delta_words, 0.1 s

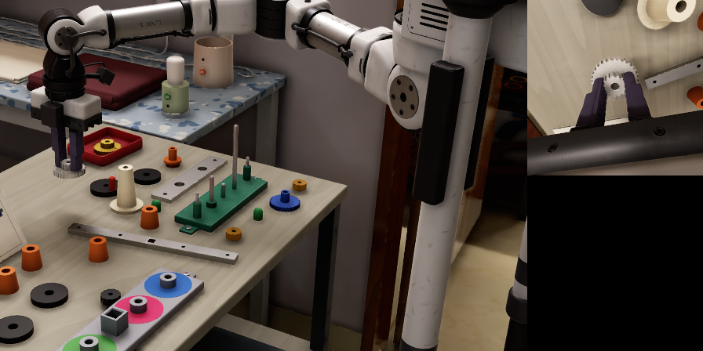R -304 622 1348, -1 100 0, 89 1 -46, 22. Base. Camera 716, 2 43 90, 100 -4 0

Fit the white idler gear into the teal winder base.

R right 43 up 34 away 8 tipaway 0 close 22
